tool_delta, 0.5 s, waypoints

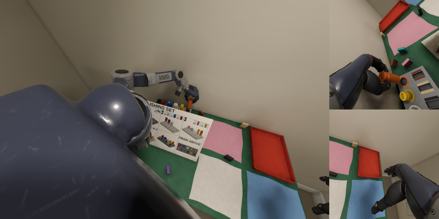R 484 427 0, 0 100 0, 79 0 62, 96, tips 15 -12 123, 21 106 124, 4 106 125, -13 107 122, -28 104 102. L 185 583 531, 5 99 13, -97 2 24, 23, tips 14 -26 124, 23 -65 125, 7 -63 126, -10 -43 56, -22 -42 51. Base. Head 52 52. Camera 736, 0 79 61, 100 0 0

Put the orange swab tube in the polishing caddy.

R500500500500500500500 L499500504500500500485t501484496i499508498m499508497r500500500l501501501 B500500500
